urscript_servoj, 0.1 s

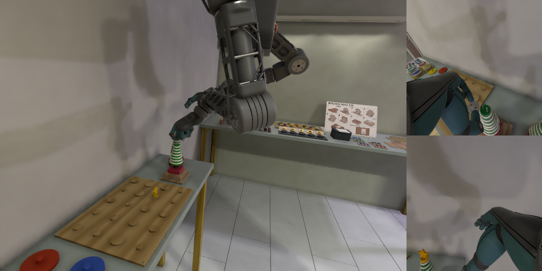R joints -65 22 20 129 93 -20 -32, 259 -304 266, 31 52 -79, 95 -20 24, 96, tips 15 -12 123, 21 106 124, 4 106 125, -13 107 122. L joints -20 6 -61 107 -54 -92 120, 230 -18 179, 24 -21 -95, -57 -82 3, 10, tips 18 -29 106, 18 -65 108, 7 -45 62, -10 -43 56. Torso joints 769. Base. Camera -83 799 479, 24 -92 -30, -96 -27 7
servoj([-1.1366, 0.3815, 0.3486, 2.2575, 1.6192, -0.3492, -0.5630]) # right
rq_move(0) # right
set_thumb([0.015, -0.012, 0.123]) # right
set_index([0.021, 0.106, 0.124]) # right
set_middle([0.004, 0.106, 0.125]) # right
set_ring([-0.013, 0.107, 0.122]) # right
servoj([-0.3573, 0.0991, -1.0651, 1.8589, -0.9459, -1.5991, 2.1011]) # left
rq_move(227) # left
set_thumb([0.018, -0.029, 0.106]) # left
set_index([0.018, -0.065, 0.108]) # left
set_middle([0.007, -0.045, 0.062]) # left
set_ring([-0.010, -0.043, 0.056]) # left
set_torso([0.769])
set_base([0.000, 0.000, 0.0000])

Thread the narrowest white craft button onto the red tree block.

servoj([-0.3568, 0.1006, -1.0637, 1.8613, -0.9425, -1.5964, 2.0997]) # left
rq_move(255) # left
set_thumb([0.018, -0.034, 0.104]) # left
set_index([0.018, -0.060, 0.106]) # left
set_base([0.000, 0.000, 0.0001])
